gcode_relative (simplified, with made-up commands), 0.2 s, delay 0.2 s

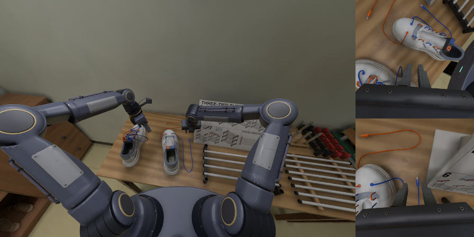R 499 -76 901, 20 1 -98, 7 -100 0, 31. L 450 166 992, -12 -33 -93, -85 -45 27, 13. Base. Head 0 49. Camera 52 0 1538, 66 0 -75, 0 -100 0

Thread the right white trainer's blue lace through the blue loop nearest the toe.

T1 G91 G1 X0.1 Y-1.6 Z-19.8
T2 G91 G1 X0.9 Y6.9 Z-5.4 A-1.1 B-0.3 C-1.7 S13.1
